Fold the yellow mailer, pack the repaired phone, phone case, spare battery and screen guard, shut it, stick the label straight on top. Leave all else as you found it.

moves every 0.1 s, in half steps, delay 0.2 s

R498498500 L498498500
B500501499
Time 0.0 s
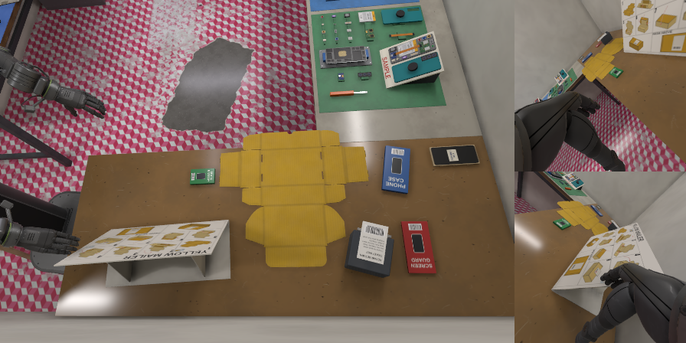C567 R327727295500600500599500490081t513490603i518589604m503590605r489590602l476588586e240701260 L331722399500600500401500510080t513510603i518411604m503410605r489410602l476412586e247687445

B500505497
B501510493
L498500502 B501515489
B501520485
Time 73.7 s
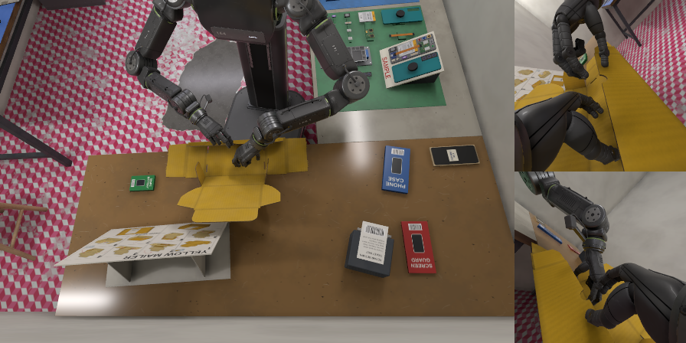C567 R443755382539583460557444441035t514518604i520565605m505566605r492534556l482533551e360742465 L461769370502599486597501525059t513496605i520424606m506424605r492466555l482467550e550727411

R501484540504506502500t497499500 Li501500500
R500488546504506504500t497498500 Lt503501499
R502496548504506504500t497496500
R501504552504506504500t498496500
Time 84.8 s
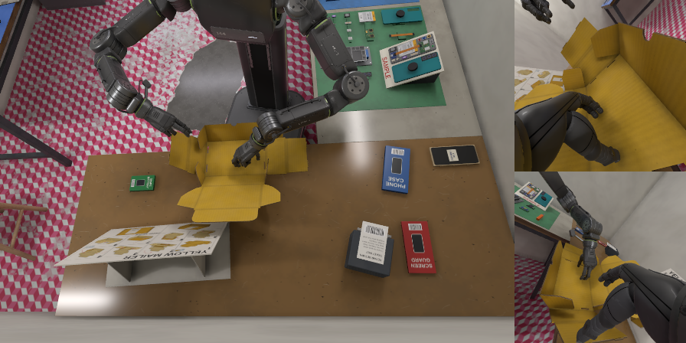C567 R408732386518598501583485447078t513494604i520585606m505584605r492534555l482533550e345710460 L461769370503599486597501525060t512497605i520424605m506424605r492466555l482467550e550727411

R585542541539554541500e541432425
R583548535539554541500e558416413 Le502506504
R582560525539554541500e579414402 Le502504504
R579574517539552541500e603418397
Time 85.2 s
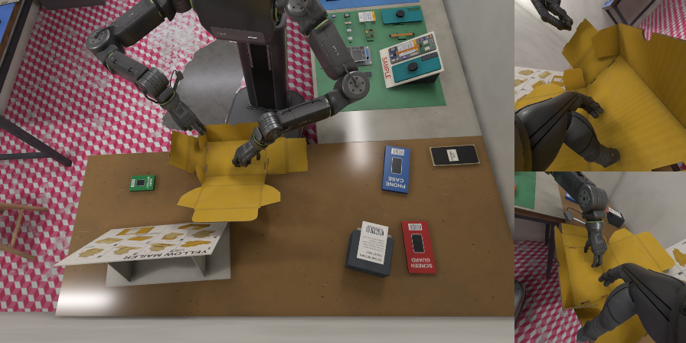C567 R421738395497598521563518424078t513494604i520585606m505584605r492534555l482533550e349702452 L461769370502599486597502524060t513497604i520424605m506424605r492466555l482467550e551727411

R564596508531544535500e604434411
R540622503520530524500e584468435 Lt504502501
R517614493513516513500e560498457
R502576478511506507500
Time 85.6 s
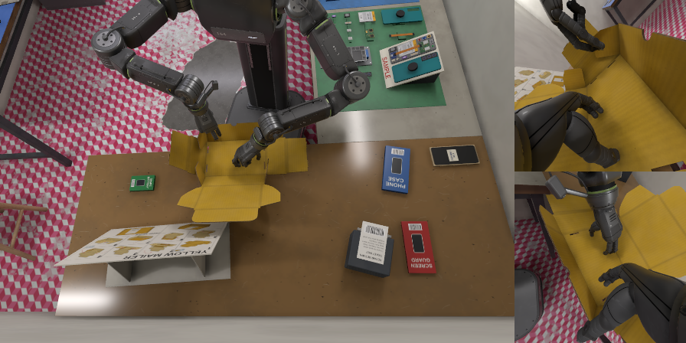C567 R433750398485589543534545417078t513494604i520585606m505584605r492534555l482533550e363689436 L461769370501599486597502524060t513497604i520424605m506424605r492466555l482467550e551728411

R499532466516502505500 Li500501500
R499506460518500506500e542504476 Lt504503500
R499500462520500506500e546496476
R499498462520500506500e550498474
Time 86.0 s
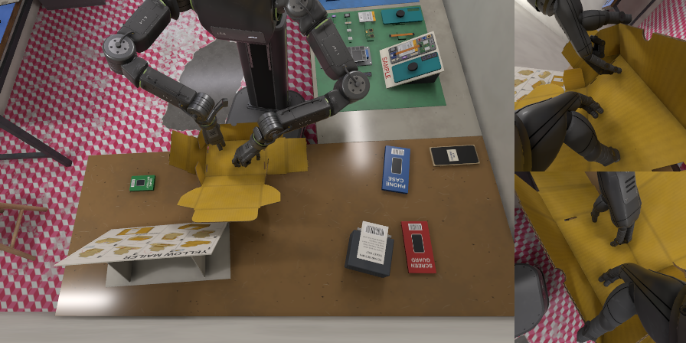C567 R433762395483584551527554420078t513493604i520585606m505584605r492534555l482533550e373689429 L461769370502599486597502524060t513497604i520424605m506424605r492466555l482467550e551727411

R499502466518500506500t499503501e546502478
R500508472514500505500t499505502
R500512482508500503500t499507502
R501512490
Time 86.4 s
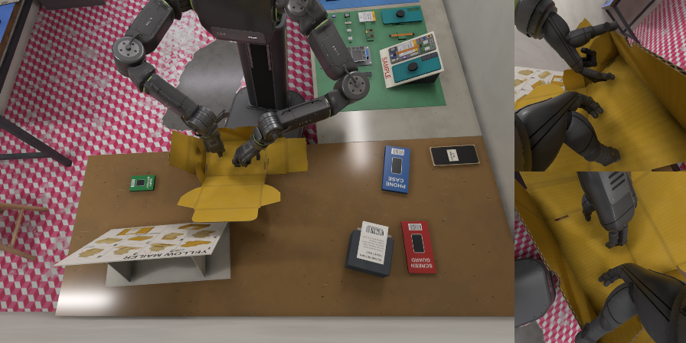C567 R433762389480578560525563426081t513489603i520585606m505584605r492534555l482533550e380689426 L461769370502599486597501524060t513497604i520424605m506424605r492466555l482467550e550727411

Rt500507502i500501500m500498500
Rt500512503i499499500m500496500r500501498l500500499
Rt500518504i499497500m500494500r500500497l500500498
Rl501500498
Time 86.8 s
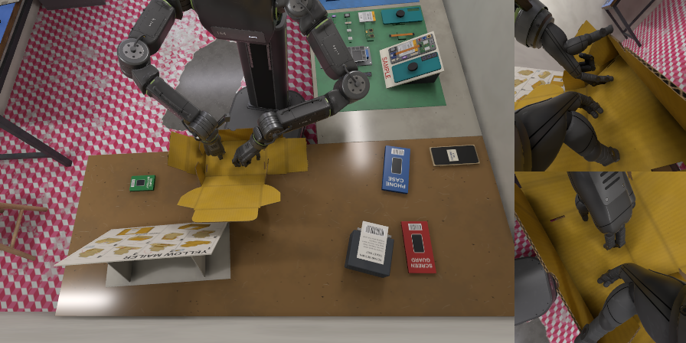C567 R434763387479576561525565428081t513486602i520580607m505582605r492534555l482533549e384690424 L461769370502599486597501524060t512497604i520424605m506424605r492466555l482467550e550727411

R498506502t500513503i500501500m500499500r500500498l501501498 Li501501500
Rt500505502i500504500m500502501r500500498l501501498
Rt499502501i500505499m500504500r500500498l500500498 L502502500500498500500t504507500i501498500m500497500
Rt499501501i500506499m500504500r500501498l500500499 L502478500
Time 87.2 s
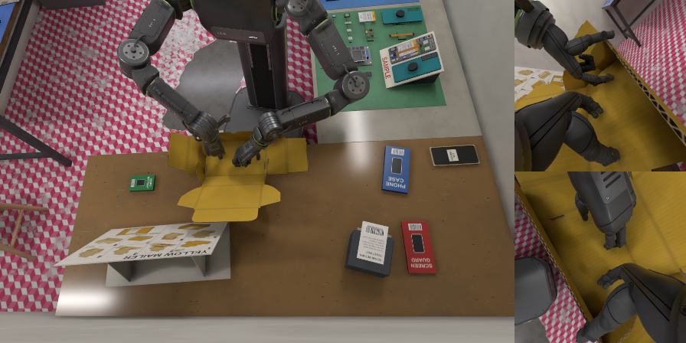C567 R434763387479576562524565428072t513493604i519577607m505578605r492534552l483533547e384690424 L461769370502599486597501524060t512497604i520424605m506424605r492466555l482467550e550727411

Rt500505502i500505499m500502500r500501499 L522452506502492504500t501495500i500507500m500506500
Rt500510503i500503499m500499500l500501499 L556426521505482508500t498488500i500513500m500512500
Rt500514503i500502499m500498500r500501499 L593420538509474515500t497488500i500512500m500512500
Rt500513503i500503499m500499500r500501498l500501498 L616422548511470517500t498489500i500505500
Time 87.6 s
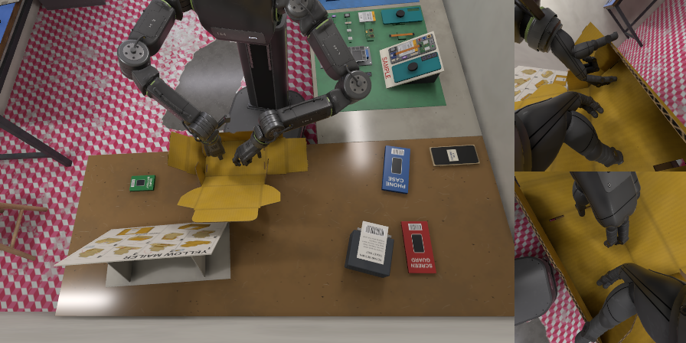C567 R434763387479576562524565428077t513489603i519576607m505580606r492534550l482533546e384690424 L463765370502599487596502527058t515498605i520427605m506426605r492466555l482467550e551726411

Rt499508502i500504500m500501500 L626432551510468519500t499495500i500505500m500505500
L632444552513468517500t500497500m500504500
Rt499504501i501504499m500502500 L630464555512466519500t500497500
Rt500503501i501506499m500502500r500500501l500500501 L619484565514464519500t500495499i499502499m500503499
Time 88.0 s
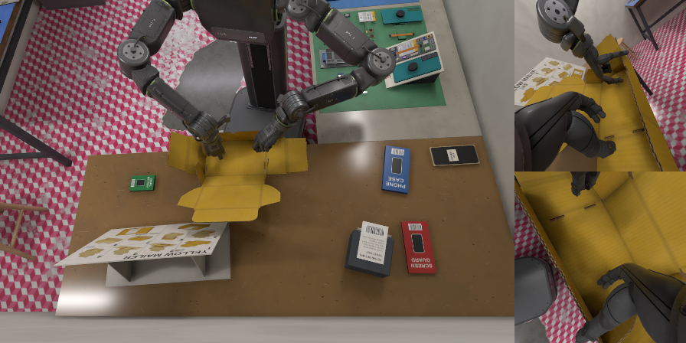C567 R434763387479576562524565428074t513492604i519577608m505579606r492535548l482535544e383690424 L484752379493599492589511545036t512486605i520438605m506437605r492466555l482467550e574712427

Rt500502501m500503500r500500502l500499502 L578514569514462519500t500498500i499500500m500501500
Rt500502501i501507498r500499503 L514548565514464519500i500499500
Rt500502501i501507498l501499502 L457560553509470515500m500499500
Rt500506502i501504499m500501500r500499502 L423544531501482506500
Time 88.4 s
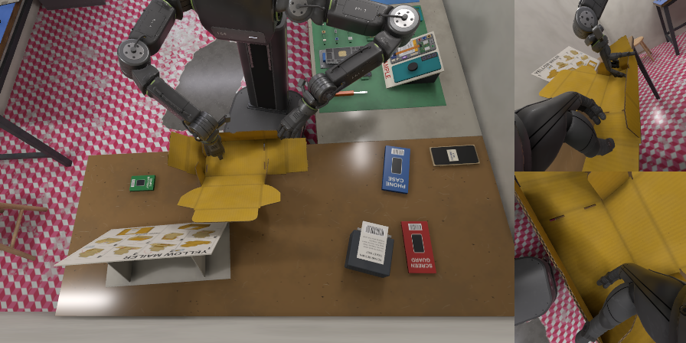C567 R434763387479576562524565428076t513490604i519577608m505580606r492535550l482534545e383690424 L498751388484599496577515561031t512483604i519439605m506439605r492466555l482467550e585697442

Rt500512503i500502499m500498500r499500500 L426518500493492493500
Rt500515503i500501499m500497500r500501498l500501499 L445502467487502483500
Rr500500498l500500498 L465498445490508479500e457556442
Rr500500498l500500498 L473498437496512482500e457540444
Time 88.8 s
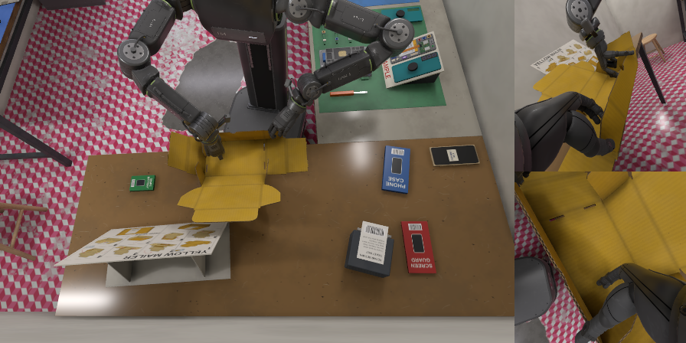C567 R434763387479576562524565428075t513490604i519576608m505579606r492534551l482533546e383690424 L488758392482598494570517569032t512483605i520438605m506438605r492466555l482467550e582704438

Rt499501500i501507498m500507499r500499505l500499504 L469498441501512486500e453534444
Ri501509498m500507500 L462498449505512488500
Rt498499500m500506500 L467498467t500498499
Ri501508498m500506500
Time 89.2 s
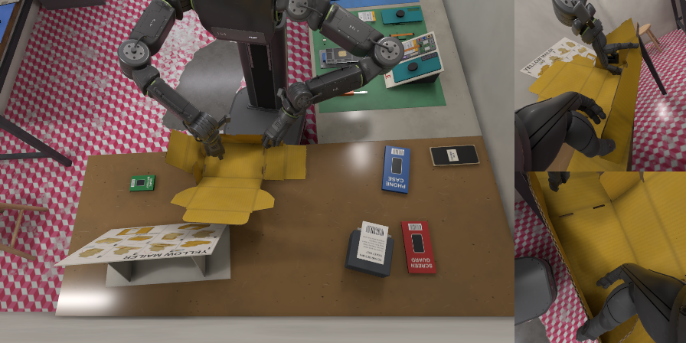C567 R434763387479576562524565428072t514494604i519576608m505580605r492534552l482533547e384690424 L484758382492599493576511564033t513484605i520438605m506438605r492466555l482467550e576713429

Rt498502501i501509498m500506500r500500501l500500501 L492498495500502498500
Rt498503501i501510497m500507500
Rt498504501i501510497 Lt500496500
Ri502511496m501507500 Lt500495500
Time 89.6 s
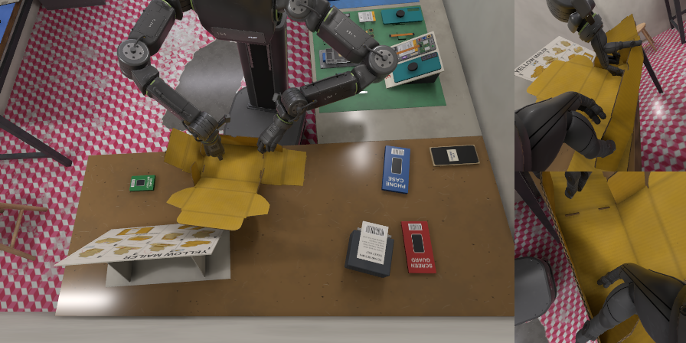C567 R434763387479576561524565428075t513492604i519579607m505582605r492534555l482533550e384690424 L481758379494600495578508562034t513485604i520438605m506438605r492466555l482467550e571716424

R498500500500500500500i502512495m501507499
Rt499504501i502512495
Ri502513494m501507499
Ri502514493
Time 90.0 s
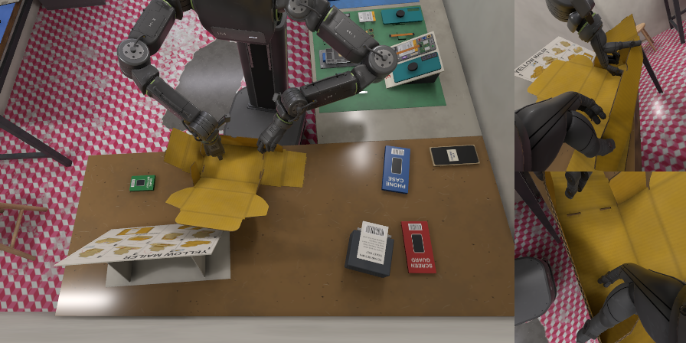C567 R434762387479576561524565427077t512493604i520582606m505584605r492534555l482533550e383690424 L481758379494600495578507562032t513483605i520438605m506438605r492466555l482467550e571716424

Ri502514493
Rt499502500i502515492
Ri502513493 Lt500501500
Ri502513493 L496500500t500502500
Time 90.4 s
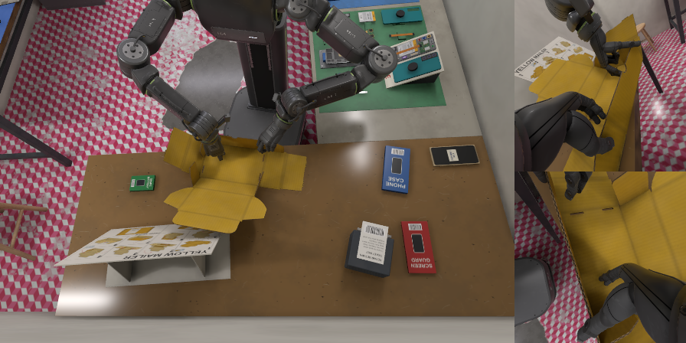C567 R434762386479577561524564427079t512496605i520587605m505587605r492534555l482533550e383689424 L480758379494600495578508562030t513481604i520438605m506438605r492466555l482467550e571716424

Rt499500499i501512493m501501500 L492500497502502498500
Ri501512493 L479502490502504496500
Rt499499500i501512493 L461502485505506494500
Rt500498500i501512493m500500501 L445502485505508492500
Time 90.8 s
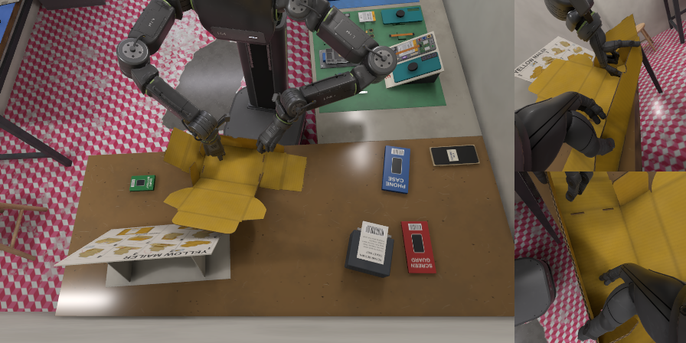C567 R434762386479577561524564427079t512496604i520588605m506587605r492534555l482533550e383689424 L480758379495600496578507562032t513483604i520438605m506438605r492466555l482467550e570716423

Ri502511493m500499500 L435500490507508491500
Rt501499500m500498500 L432502502503508486500
Ri502508494m499498500 L433502514498506480500t499495499
Ri501502497m499498500 L435504527492504473500e422510449
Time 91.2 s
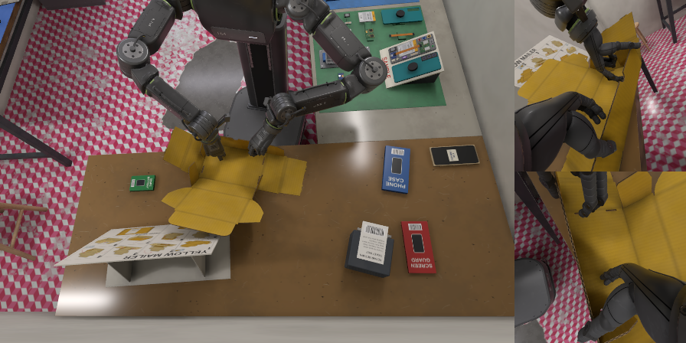C567 R434762386480577560524564427081t512494604i520591603m506587605r492534555l482533550e383689424 L472758376499600499581501559036t513487605i520438605m506438605r492466555l482467550e563720417

Ri501503499 L440502539488502471500t499494499e424502451
Ri501502501 L455502536488502477500t499495500e439492461
Ri501502502 L474500524491500485500
Ri501501501 L502498498498500500500t500499500e505482494
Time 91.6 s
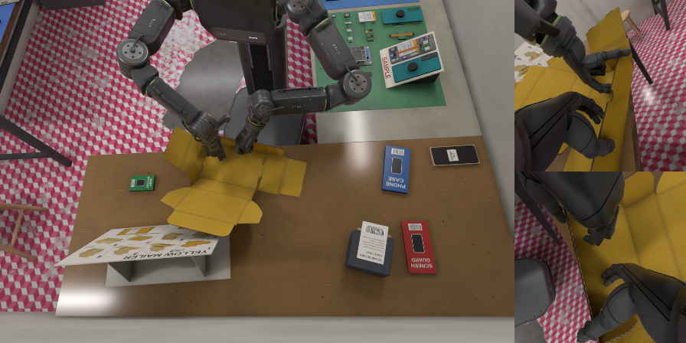C567 R434762386480577560524564427081t512494604i520591601m505585605r492534555l482533550e383689424 L461759381515599495582491557031t512482604i520438605m506438605r492466555l482467550e548722407

Ri501500501 L526494474505498516500t500502500e545480516
Ri501499501 L550490458508498529500e573476534
Rt500501500i501498502 L564488457509498535500e588476550
Ri501497502 L579490471511500537500
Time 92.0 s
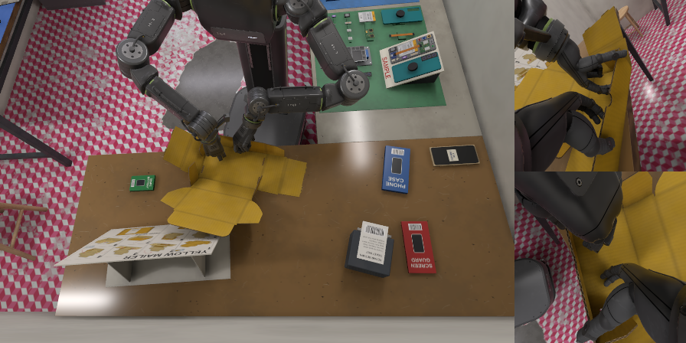C567 R434762386480577560524563427081t513493604i520591603m505585605r492534555l482533550e383689424 L463758379510599495582494557032t514484604i520438605m506438605r492466555l482467550e552719408

Ri501496502 L590490486513502537500t497501500i500499500m500498500
Ri501495501 L591474498511506535500t497507500i500493500m500493500
L582452501509510531500t497514499i500488500m500488500
Ri501495501 L569446494509520531500t498516499i500488500m500489500
